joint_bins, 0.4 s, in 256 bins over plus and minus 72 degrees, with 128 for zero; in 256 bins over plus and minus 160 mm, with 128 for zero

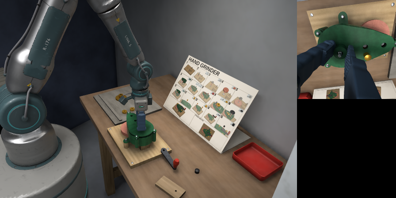R joints 20 26 130 0 24 26, 415 -141 117, 1 0 -100, 72 69 0, 25. Torso joints 257. Base. Camera -213 -674 759, 66 52 -54, 62 -78 1

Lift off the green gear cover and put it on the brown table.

128 121 127 128 136 128 29 128 128 128 128
